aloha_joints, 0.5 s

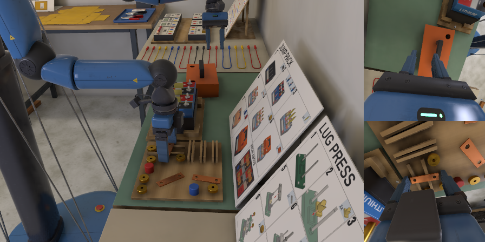R joints 6 4 85 0 -90 7, 459 -252 26, 0 0 -100, -22 -98 0, 81. L joints 9 37 57 24 -98 81, 636 218 160, -2 -41 -91, -100 4 0, 40. Torso joints 843. Base. Camera 513 -1028 570, -1 86 -51, 100 -1 -4
[0.165, 0.645, 0.994, 0.415, -1.716, 1.414, 0.43, 0.097, 0.072, 1.492, 0.001, -1.566, 0.123, 0.87, 0.843, 0.000, 0.000, 0.000]

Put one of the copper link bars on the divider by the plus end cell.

[0.165, 0.646, 0.992, 0.415, -1.716, 1.414, 0.43, 0.096, 0.068, 1.494, 0.000, -1.555, 0.125, 0.63, 0.843, 0.000, 0.000, 0.000]
